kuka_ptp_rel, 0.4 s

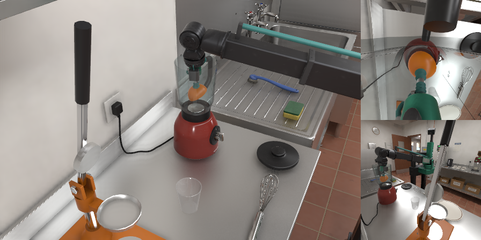R joints 78 100 195 211 -10 -100 -101, 195 -860 261, -17 -3 -99, -36 93 4, 0. Torso joints 702. Camera 1081 -389 836, -70 -42 -58, -50 86 -3

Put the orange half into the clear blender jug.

PTP_REL {A1 0.00, A2 2.54, A3 4.0, A4 3.9, A5 -0.09, A6 -2.50, A7 -0.45}
GRIP(40.0)
